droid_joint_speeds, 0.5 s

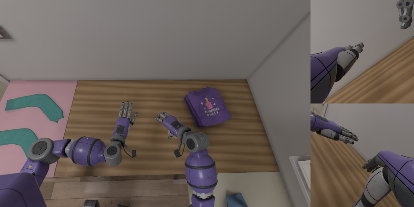R joints 99 67 -41 87 105 -68 -25, 585 -310 162, 14 25 -96, 74 62 27, 96, tips 15 -12 123, 21 105 124, 4 106 126, -13 107 122. L joints 120 2 -86 96 17 -95 87, 605 -124 126, 51 0 -86, -86 -1 -51, 29, tips 55 -104 74, 27 -143 97, 4 -153 102, -18 -145 97. Torso joints 282. Base. Camera 334 -274 903, 46 3 -89, 11 -99 3

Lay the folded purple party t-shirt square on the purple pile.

[0.00, 0.00, 0.00, 0.01, 0.00, 0.00, 0.01, 0.01, 0.000, 0.000, 0.000, 0.000, 0.000, 0.000, 0.000, 0.000, 0.000, 0.000, 0.000, 0.000, 0.00, 0.01, 0.00, 0.01, 0.00, -0.01, 0.00, 0.69, 0.000, 0.000, 0.000, 0.000, 0.000, 0.000, 0.000, 0.000, 0.000, 0.000, 0.000, 0.000, 0.000, -0.004, 0.003, 0.005]
